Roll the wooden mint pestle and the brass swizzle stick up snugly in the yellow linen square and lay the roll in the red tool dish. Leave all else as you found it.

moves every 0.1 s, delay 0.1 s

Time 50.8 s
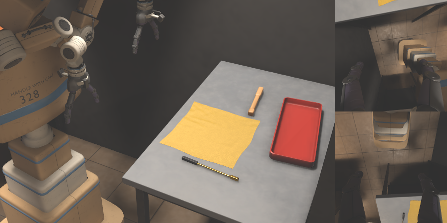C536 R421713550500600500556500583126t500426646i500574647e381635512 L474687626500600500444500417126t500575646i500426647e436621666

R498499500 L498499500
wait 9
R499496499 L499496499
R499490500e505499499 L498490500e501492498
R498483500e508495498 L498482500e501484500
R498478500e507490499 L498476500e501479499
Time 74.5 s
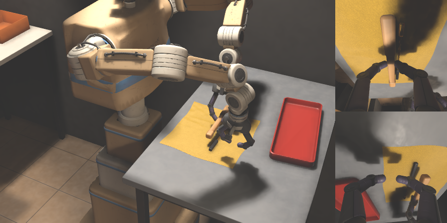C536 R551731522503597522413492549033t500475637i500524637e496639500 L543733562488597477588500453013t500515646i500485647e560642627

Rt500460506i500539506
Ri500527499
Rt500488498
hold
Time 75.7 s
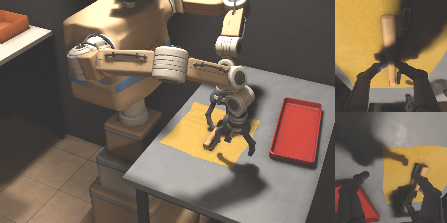C536 R551733522503597522413492549096t500442646i500555647e496640500 L541740558488597478588500453013t500515646i500485647e559647622

Rt500506500i500488500
Rt500507500i500488500
Rt500508500i500488500
Rt500508500i500488500
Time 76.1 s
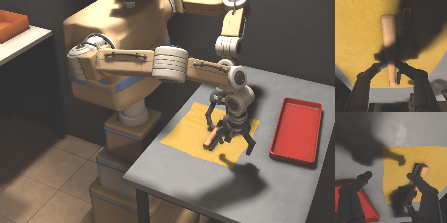C536 R551733522503597522413492549075t500449646i500541647e496640500 L541740558488597477588500453013t500515646i500485647e559647622

R499499502t500508500i500495500
Rt500508500i500495500
Rt500509500i500496500
Rt500511500
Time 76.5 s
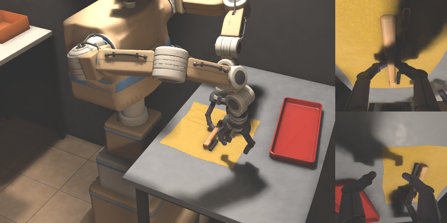C536 R551733523503597522413492549055t500461646i500532647e496640500 L541740558488597477588500453013t500515646i500485647e559647622

Rt500503499i500494499
Rt500504500i500499500 Lt500494498i500509497
Rt500503499i500497499 L499498501t500498499i500503499
R498500501t500507499i500493498 L499497501t500501500i500499500
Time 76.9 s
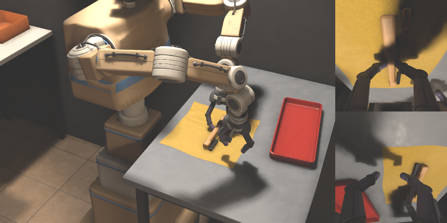C536 R551733523503597522413492549045t500466646i500528646e496640500 L541740558488597477588500453013t500515646i500485647e559647622

Rt500502500i500502500 L499496501t500503500i500497500
R498500500 L499495501t500505500i500495500
R499500500 L499491500t500516500i500485500
R499500501 L501486501t500513500i500488500
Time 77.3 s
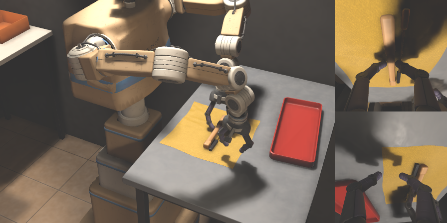C536 R551734522503597522413492549043t500470646i500529646e496641500 L541738558488597477588500452027t500522646i500479647e559646622

R498500501 L510485503
R498500501 L522487506502500501500t500502500
R499500501 L535493509503501502500
L544498511503501502500
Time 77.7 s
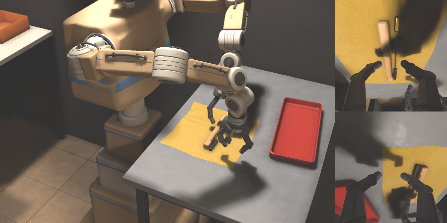C536 R551734523503597522413492549044t500470646i500530646e496641500 L548733559487597479588502452044t500531646i500470647e559643625

R499500501 L549501511503500502500
L547501511504500501500
R498500500 L539501510503501501500
L529500507502500501500
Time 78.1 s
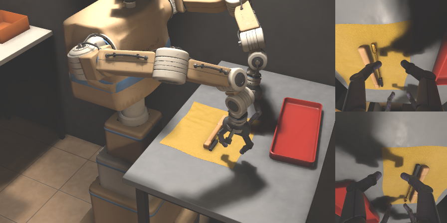C536 R551735523503597522413492549044t500470646i500530646e496642500 L569734563483597484587507452044t500531646i500470647e559645622

L516500504
hold
hold
hold
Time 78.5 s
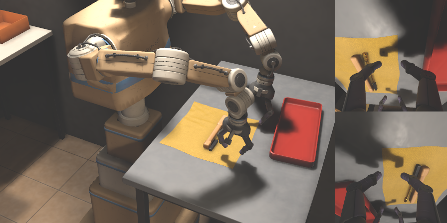C536 R551735523503597522413492549044t500470646i500530646e496642500 L575735565483597486587509452044t500531646i500470647e558646620

hold
hold
L498499502
hold
hold
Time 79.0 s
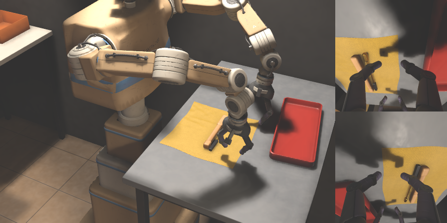C536 R551735523503597522413492549044t500470646i500530646e496642500 L575735565483597486587508452044t500531646i500470647e558646621

hold
R498510502501500503500 L498510502502501502500
R497519503503500505500 L496520503503501505500
R493516505 L492517505
R487509506e498509493 L487508507
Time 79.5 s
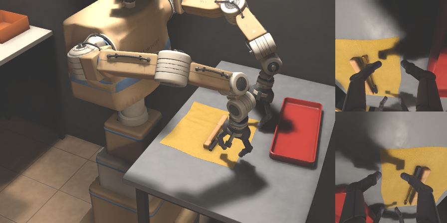C536 R550741524499597525414486548044t500470646i500530646e498647502 L573741565478597488586514451044t500530646i500470647e556651618

R483504509498500497500e494502484 L483503510499500496500
R482503509496500494500e491498484 L482504511497500494500
R487502506497500496500e494500489 L487503508497500496500
hold
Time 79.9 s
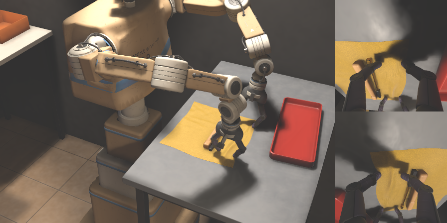C536 R545742526505598521413494549045t500469646i500530646e494646495 L568742568485598485587506451045t500532646i500470647e562648627

Lt500498500
Rt500502500 L498501501501500501500
Lt500498500
R498500501500499500500t500505500i500495500 L497501502t500494500i500506500
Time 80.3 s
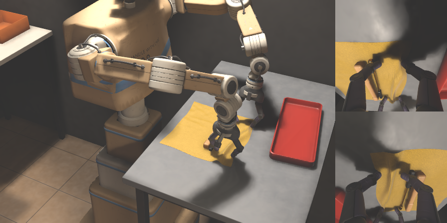C536 R544742526505598521413494549044t500469646i500530646e494646495 L568742568486598485587505451045t500531646i500470647e562648627

Lt500495500
Lt500495500
R498500501t500504500i500496500 Lt500495500i500506500
Rt500504500i500496500 Li500506500
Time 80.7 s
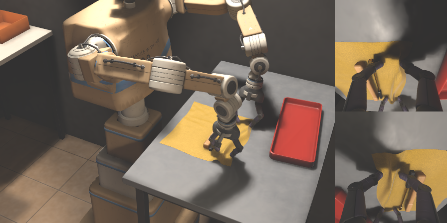C536 R544742526505598521413495548035t500473646i500525646e494646495 L568742569486598485587505451034t500527646i500476647e562648627

Rt500504500i500496500 Lt500495500i500506500
Rt500504500i500496500 Lt500495500i500506500
Rt500504500i500496500 Lt500495500i500506500
Rt500504500i500496500 Lt500495500i500506500
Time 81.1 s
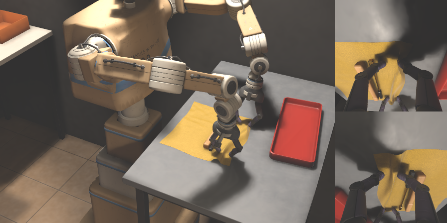C536 R544742527505598521413495548027t500477646i500521646e494646495 L568742569485598485587505451024t500523646i500482647e562648627

Rt500504500i500496500 Lt500495500i500506500
Rt500504500i500496500 Lt500495500i500506500
Rt500504500i500496500 Lt500495500i500506499
Rt500499500i500496500 Lt500496500i500506499
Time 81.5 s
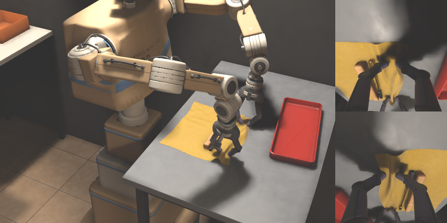C536 R544742527505598521413494548018t500482646i500517646e494646495 L568742569485598485587506451012t500518646i500489647e562648627

Ri500496500 Lt500496500i500506500
Ri500496500 Lt500496500
Ri500499500 Lt500496500i500505500
Rt500510497i500486494 Lt500496501i500505500
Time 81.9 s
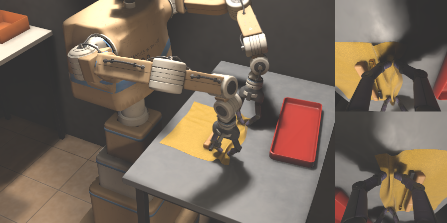C536 R544742527505598521413494548014t500482645i500512646e494646495 L568742569485598485587506451001t500513646i500495647e562648627

Rt500521491i500472484 Lt500496501
Rt500528486i500463475 Lt500495500
Rt500518492i500475485
Rt500512495i500483491 Lt500487494i500520490
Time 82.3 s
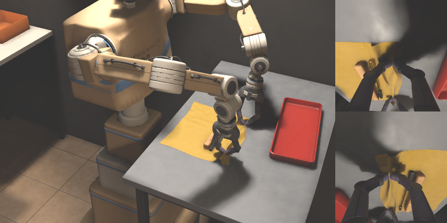C536 R544742527505598521413494548000t500489644i500505643e494646495 L568742569485598485587506451000t500511647i500496648e562648627

Rt500508497i500488494 Lt500477487i500534477
R498498501i500487494 L497501502t500469480i500544465
R496493502500500499500 L495495503500500499500
R493487503499500498500 L492489504t500469481
R487483507499500498500 L486483507499500498500t500471483i500541469e502486510
R481482510499500498500i500487494 L481482511498500498500t500477488i500534478e503484515
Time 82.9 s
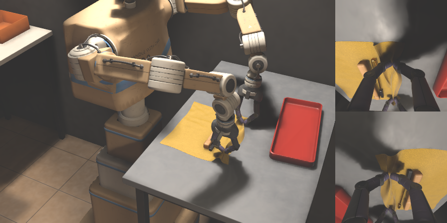C536 R542739527507598520413496548000t500489644i500504644e492643493 L566739570487598484587504451000t500511647i500496648e562645631

R479485511499500498500t500509497 L479485512498500498500t500483492i500526485
R481490511499500498500 L481489511499500498500
R488495506499500499500t500510496i500486493 L488495506t500484492i500524486
Rt500510496 L496498502
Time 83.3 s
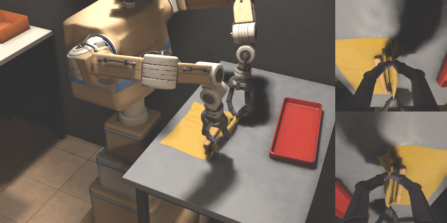C536 R535734532510598518412500548000t500489644i500504644e489639489 L558734574490598482587500451000t500511647i500496648e564640636

L499499500500501500500
hold
Ri500485493
hold
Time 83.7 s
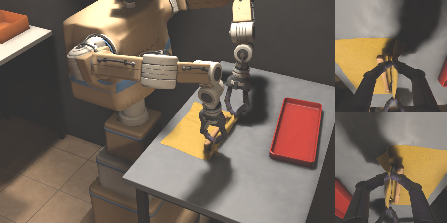C536 R534734532510598518412500548000t500489645i500505644e489639489 L558734574490598482587500451000t500511647i500496648e564640636

R494500504 L494499504
R484502509t500511495 L484501509
R477503512 L477503512
R475504513i500485492 L476505513
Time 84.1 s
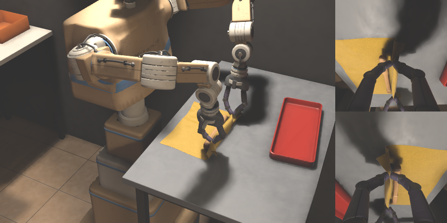C536 R530735534510598518412500548000t500489645i500504644e488639488 L554734577490598482587500451000t500511647i500496648e564641638

R481504510 L482504510
L491501505
L497500502
R499499500
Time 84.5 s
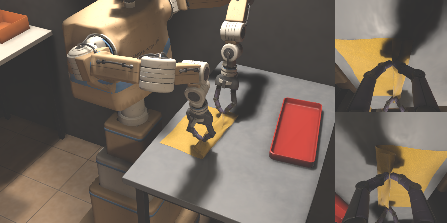C536 R524736538510598518413500548000t500489645i500504644e488640488 L548736580490598482587500451000t500511647i500496648e565642640

hold
hold
R497498502 L498498501
R495498503t500505497i500493496 L495499503t500491495i500514491
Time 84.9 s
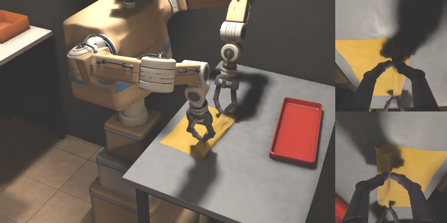C536 R524736538510598518412500548000t500489645i500504644e488640488 L548736580490598482587500451000t500511647i500496648e565642640

R490499505t500492500i500510501 L490499505t500506498i500493497
R485499508t500483501i500524502e501497503 L485499508t500517500i500477499
R480498511498500500500t500481502i500527503 L480498511501499498500t500520501i500473500
R476497514495500500500t500487501i500519501 L475497513502499496500t500515501i500478501
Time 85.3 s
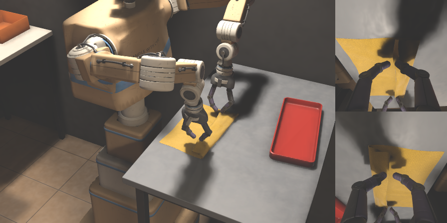C536 R518736541510598517413500548030t500475646i500522646e488639489 L542736583491598483587499451028t500525646i500480646e565641640

R469497518492501500500i500508500 L468497516504500494500t500506500i500490500
R465497520491501500500t500499500 L464497518506500492500e488487470
R466497519491500500500 L465496518506500492500
R472497516492500500500 L471497515505500494500
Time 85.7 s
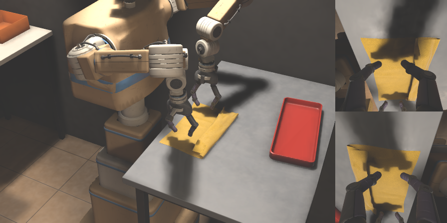C536 R505735549511599505413507549043t500469646i500529646e495635502 L528735591502599489587493451044t500531646i500470647e560637629

R482498510 L482498509503500497500
hold
L499499500
hold
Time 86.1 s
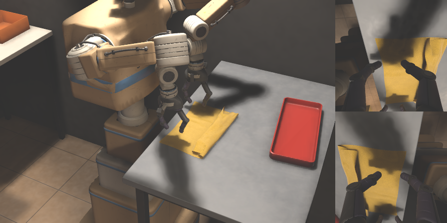C536 R501735551510599501413509548043t500470646i500529646e498634508 L524735593505600492587492451044t500531646i500470647e557636624

hold
hold
R495510503498500498500 L496510501498499497500
R493520504496500495500 L495520501497499495500
R499516501 L500516499498500496500
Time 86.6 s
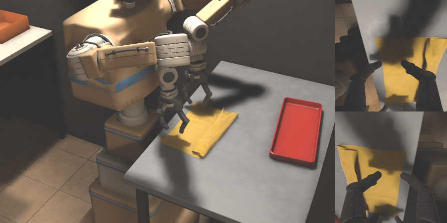C536 R499739552513599498413513548043t500470646i500529646e500637513 L523739593508599490587488452044t500531646i500470647e556640620

R507509497 L507509495
R513504493502500503500 L513504492502500503500
R514502491504500507500i500501501 L515503492504500507500
R510502494 L511502495502500505500i500500501
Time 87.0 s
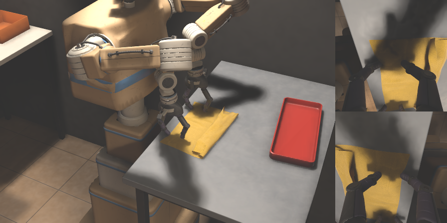C536 R503742550511599499413510548043t500470646i500529646e499640507 L527742591506599491587490452045t500531646i500470646e559642623

hold
Ri500501501 L500501500i500502501
hold
Rt500505500i500497501 Lt500495500i500505501
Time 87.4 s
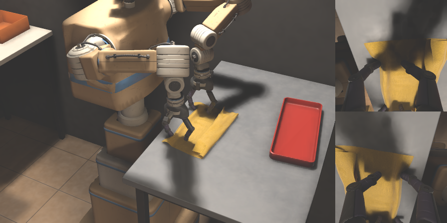C536 R505742549508600501413506548043t500470646i500529646e498641505 L528742590503600493587494451046t500531646i500469646e559643625

R500501500500500500500i500496501
Rt500505500 Lt500495500
Rt500505500i500496501 Lt500495500
Rt500505500i500496501 Lt500495500i500505500
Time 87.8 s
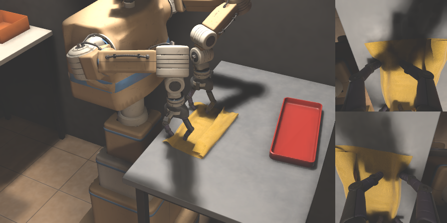C536 R505742549507600501413505548035t500475646i500526646e498641505 L528742590502600493587494451039t500526646i500470646e559643625

Rt500505500 Lt500495500
Rt500505500i500496501 Lt500495500i500500501
Rt500505500i500496501 Lt500495500i500499501
R499500500t500505500 Lt500495500
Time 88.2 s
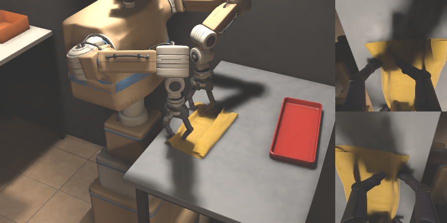C536 R505742549507600501413505549024t500481646i500522646e498641505 L528742590503600493587494451032t500519646i500471646e559643625

Rt500505500i500496501 Lt500495500
Rt500505500i500496501 Lt500495500
Rt500505500 Lt500495500
Rt500505500i500496500 Lt500495500
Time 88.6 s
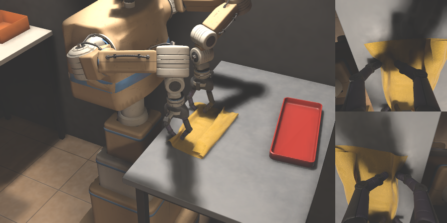C536 R505742549507600501413506548012t500487646i500516646e498641505 L529742590503600493587494451026t500513646i500471646e559643625

Rt500505500i500496500 Lt500495500
Rt500505500 Lt500495500
Rt500505500i500497501 Lt500495500
Rt500505500i500497501 Lt500495500
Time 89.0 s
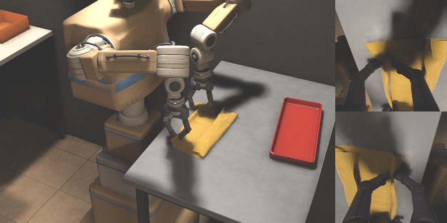C536 R505742549507600501413506548001t500493646i500511646e498641505 L529742590503600493587494451020t500507646i500471646e559643625

Rt500505500i500497501 Lt500495500
Ri500496501 Lt500495497i500509499
Rt500506497i500493497 Lt500485491i500526492
Rt500518490i500476488 Lt500477484i500540483
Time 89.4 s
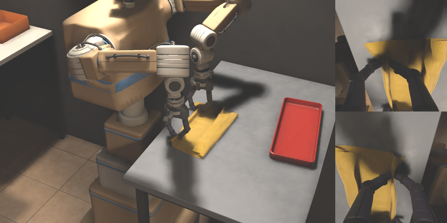C536 R505742549508600501413506548000t500495647i500511647e498641505 L529742590503600493587494451010t500501645i500473646e559643625

Rt500528482i500463476 Lt500477485i500537481
R499499500t500531479i500459471 L499497501
R500492499e498493500 L501491500500500500500
R503484498e495485496 L503484498i500536481
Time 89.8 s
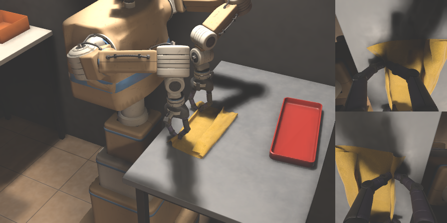C536 R505741549507600501413506548000t500496647i500511646e498639505 L529741590503600492587494452000t500496643i500480644e559642625

R508476496501500501500e490479492 L507476496501500501500t500478485
R512471494501500502500e488480489 L511472494501500502500
R517469491501500502500e487481488 L516471490501500502500
R520472489 L520474489501500502500
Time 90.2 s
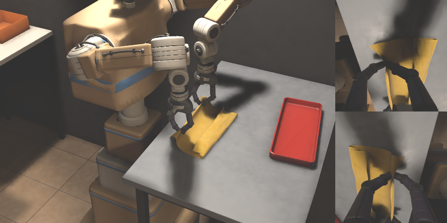C536 R510731546506600502413504548000t500496647i500511646e493630501 L533732588501600493587496452000t500496643i500480645e559634630

R524478487501500501500 L523479487
R527484486501500502500 L526483486501500501500
R526488486 L525488487501500501500
R522491488500500501500 L522491489501500501500e497496497
